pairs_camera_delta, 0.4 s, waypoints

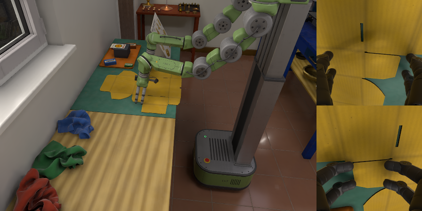R -84 -237 1700, -20 83 51, -9 51 -86, 48, tips 18 -32 130, 18 32 130, -18 32 130, -18 -32 131. L -108 -75 1464, -16 68 72, -10 71 -69, 126, tips 18 75 146, 18 -74 147, -18 -74 147, -18 74 147. Base. Camera 877, 2 -78 -62

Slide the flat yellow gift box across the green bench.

R: position x=+14 y=-10 z=-9 rotation rx=+0.1 ry=+0.1 rz=-1.4 grip=+1 thumb thumb_x=+0 thumb_y=+0 thumb_z=+1 index index_x=+0 index_y=+1 index_z=+0 middle middle_x=+0 middle_y=+1 middle_z=+0 ring ring_x=+0 ring_y=-1 ring_z=+0 | L: position x=+7 y=-11 z=-10 rotation rx=-0.4 ry=+0.9 rz=-0.7 thumb thumb_x=+2 thumb_y=-2 thumb_z=+1 index index_x=+0 index_y=+0 index_z=+0 middle middle_x=+0 middle_y=+0 middle_z=+0 | base forward=+0 left=+0 turn_left=+0.0
